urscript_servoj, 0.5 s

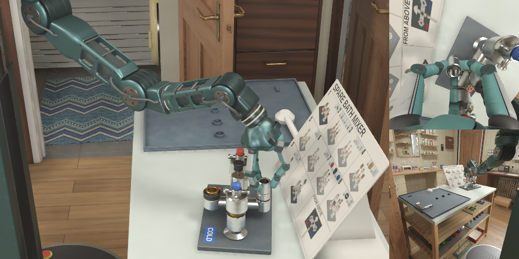R joints 34 58 54 10 -66 153, 634 -367 112, 7 -19 -98, -98 17 -10, 25, tips 0 -21 152, 18 10 152, -18 11 152. Torso joints 606. Base. Camera 467 -1632 956, 0 88 -48, 100 -1 -1
servoj([0.5868, 1.0044, 0.9491, 0.1824, -1.1593, 2.6636])
rq_move(211)
set_thumb([0.000, -0.021, 0.152])
set_index([0.018, 0.010, 0.152])
set_middle([-0.018, 0.011, 0.152])
set_torso([0.606])
set_base([0.000, 0.000, 0.0000])

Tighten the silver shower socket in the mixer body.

servoj([0.5546, 0.9774, 0.9959, -0.0150, -1.1153, 2.9614])
rq_move(237)
set_thumb([0.000, -0.013, 0.149])
set_index([0.008, 0.004, 0.147])
set_middle([-0.008, 0.005, 0.148])
set_base([0.000, 0.000, 0.0002])
